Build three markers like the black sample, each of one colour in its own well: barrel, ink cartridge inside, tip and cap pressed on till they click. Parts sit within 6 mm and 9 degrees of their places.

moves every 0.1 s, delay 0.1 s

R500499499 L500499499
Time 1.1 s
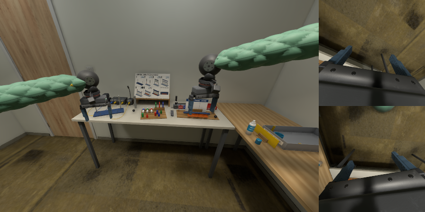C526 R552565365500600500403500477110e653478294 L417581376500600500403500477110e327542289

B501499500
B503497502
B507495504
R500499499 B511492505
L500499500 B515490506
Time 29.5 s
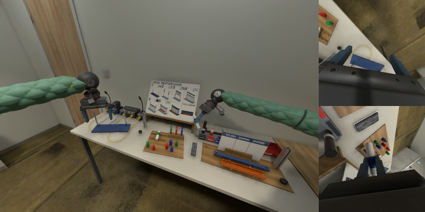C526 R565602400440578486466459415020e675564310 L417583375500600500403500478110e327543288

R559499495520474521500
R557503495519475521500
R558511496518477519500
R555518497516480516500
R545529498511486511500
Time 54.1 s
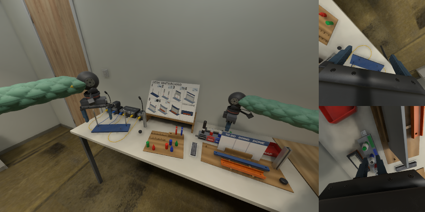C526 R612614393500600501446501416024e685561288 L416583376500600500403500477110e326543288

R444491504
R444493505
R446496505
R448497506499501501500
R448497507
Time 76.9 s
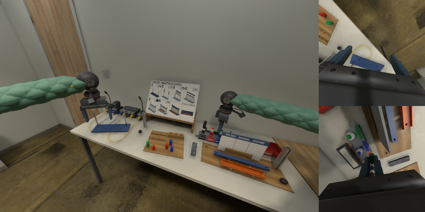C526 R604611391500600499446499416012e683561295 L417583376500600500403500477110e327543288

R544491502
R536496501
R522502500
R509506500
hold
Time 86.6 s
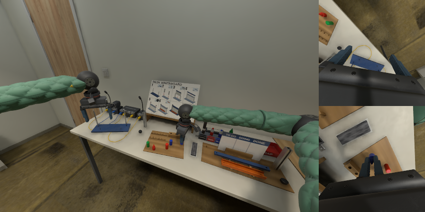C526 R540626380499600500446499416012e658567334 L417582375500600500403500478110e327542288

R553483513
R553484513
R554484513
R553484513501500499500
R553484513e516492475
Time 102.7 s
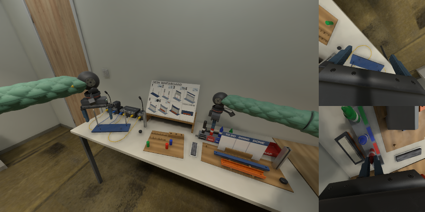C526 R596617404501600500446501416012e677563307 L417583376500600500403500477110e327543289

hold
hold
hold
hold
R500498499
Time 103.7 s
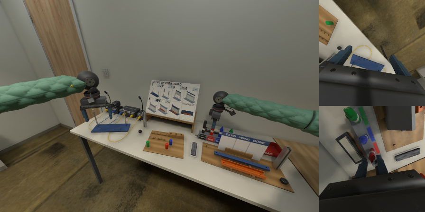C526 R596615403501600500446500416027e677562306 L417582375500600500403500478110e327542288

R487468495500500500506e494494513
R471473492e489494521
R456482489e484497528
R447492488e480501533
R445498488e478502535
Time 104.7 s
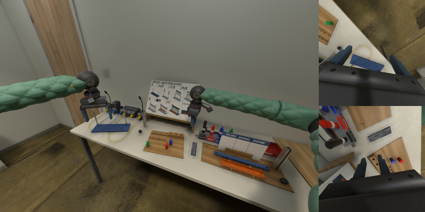C526 R553606394501600500446501416033e663560328 L417582375500600500403500478110e327542288

R445509490e464506537
R445511490e461506537
R444511491
R446511491
R446511491
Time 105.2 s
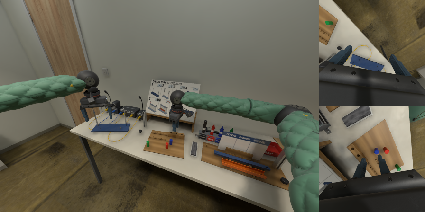C526 R524611390501600500446501416033e645561346 L417582375500600500403500478110e327542288

R445513491e453508532
R446514493
R446515493
R449517493
R451521494
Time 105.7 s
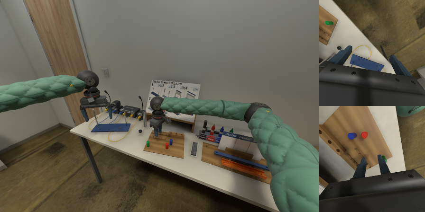C526 R499618387501600500446501416033e622566362 L417582375500600500403500478110e328542288

R459523496e460515516
R474521497e472511510
R491516498
R499510498
hold
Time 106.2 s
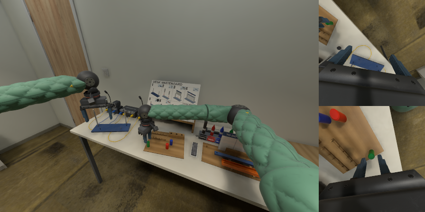C526 R481631385501600500446500416033e606572368 L417583375500600500403500478110e328542287

hold
hold
hold
hold
R502498500
R503499500
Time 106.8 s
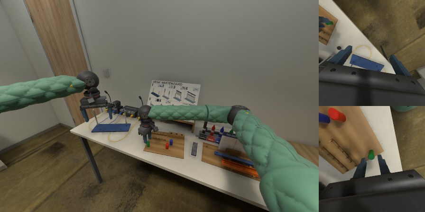C526 R481631385501600500446500416033e606572368 L417582375500600500403500477110e328542287

hold
R502499499
hold
hold
R500503499
R500508499500500501500
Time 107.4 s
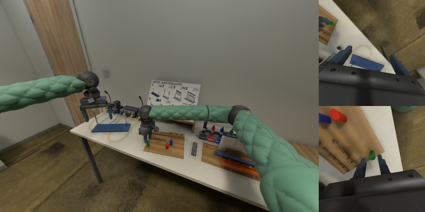C526 R482631385501600500446500416033e607572368 L417582375500600500403500478110e328542287

R500514499
R501518499
R500516499
R500509499
R500504499
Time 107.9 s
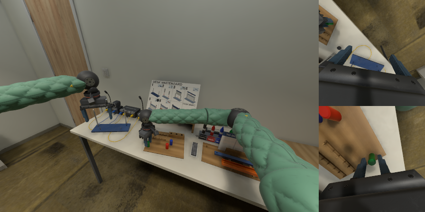C526 R482639385500600500446500416033e607577368 L417582375500600500403500478110e328542287

hold
hold
R501498499500500500467
hold
hold
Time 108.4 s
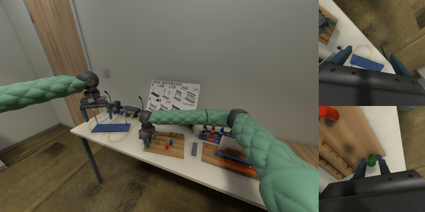C526 R481640385500600500446500416030e606577368 L417582375500600500403500478110e328542287

hold
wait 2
R502492499
R505485500
R518479501
R533477501e528488490
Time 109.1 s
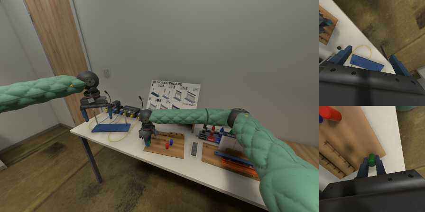C526 R482638385500600500446500416020e607576367 L417582375500600500403500478110e328542287

R546478502e539489484
R551482502e543492480
R554485503e544494477
R554485503e544493475
R552486502e539493475
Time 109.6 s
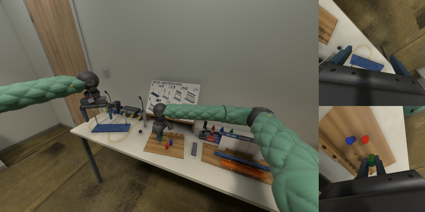C526 R505628386499600500446500416020e628570358 L417583375500600500403500478110e327542288

R552487503e539494473
R553487502e538493471
R553488502
R552487502
R552488502
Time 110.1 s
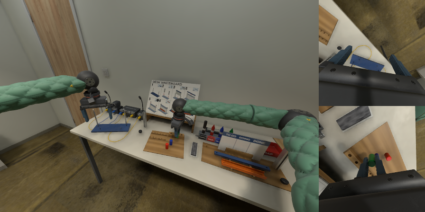C526 R533621388499600500446500416020e651566341 L417582375500600500403500478110e327542288

R553487502
R552487502
R552487502e526493468
R551487502
R553487502
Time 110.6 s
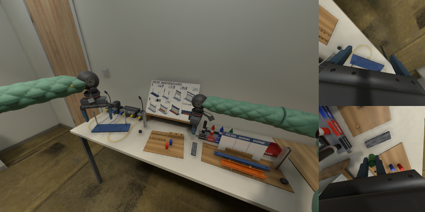C526 R560615390499600500446500416020e667563322 L417582375500600500403500478110e327542288

R553488502
R553487502500500500500
R552486502
R551487502
R552488502
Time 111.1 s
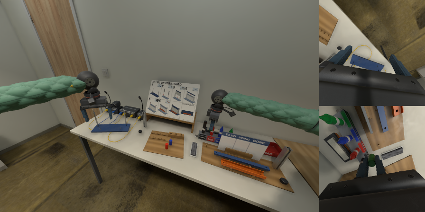C526 R589609391499600500446499416020e679561302 L417582375500600500403500477110e327542288

R553488502
R551489501
R546491501
R539494501
R524501500
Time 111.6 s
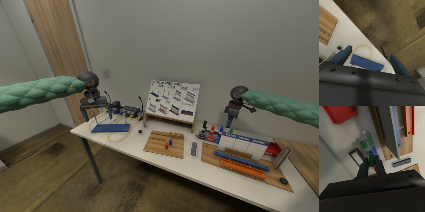C526 R613605392499600500446499416020e686560287 L417582376500600500403500477110e326543288

R509506499
R502505499
hold
hold
hold
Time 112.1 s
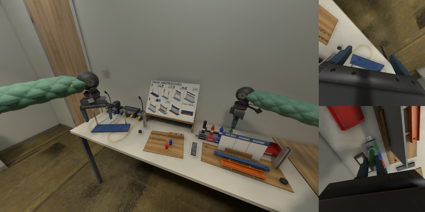C526 R623606393500600500446500416020e687560284 L417583376500600500403500477110e326543288

hold
hold
R497498499
hold
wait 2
R499502498500500499500
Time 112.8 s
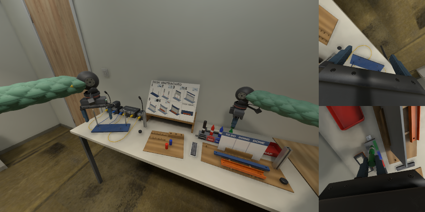C526 R622606393499600500446500416020e687560284 L417582376500600500403500477110e326543288

R499507498
R499511499500500499500
R499513499
R499512499
R500511498
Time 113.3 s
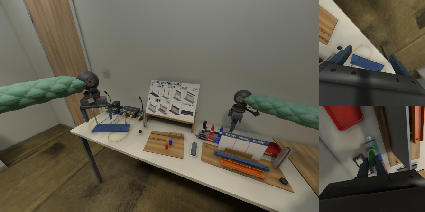C526 R622612393501600500446500416020e686560284 L417582376500600500403500477110e326543288

R500509498
R499509498
R499513499
R500515500
hold
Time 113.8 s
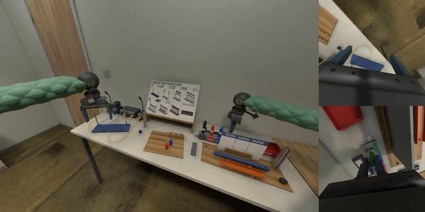C526 R622614394501600501446501416020e687561285 L417583376500600500403500477110e327543289

R500515499
hold
hold
R501506498
R501499498499500500513
R501498498
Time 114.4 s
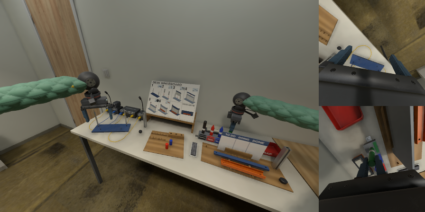C526 R622614394501600500446501416020e687561285 L417583377500600500403500477110e327543290

R500497498
hold
R498495497
R498489498
R498482499
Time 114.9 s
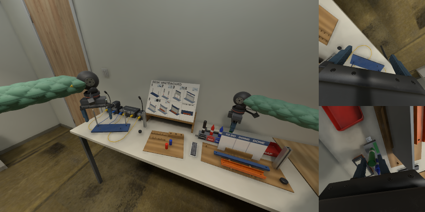C526 R622613393501600499446500416033e686560284 L417582376500600500403500478110e326542288

R496477499
R490477499
R474484498
R459494497e490499527 Le503502504
R448502497
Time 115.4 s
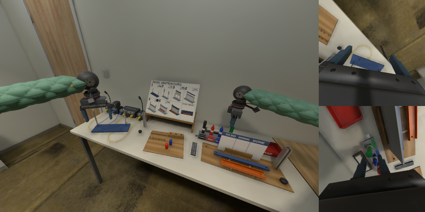C526 R619605393501600500446500416033e685560287 L417582376500600500403500478110e326543288

R442505497
R442509497
R445511497
R445510497
R446510496
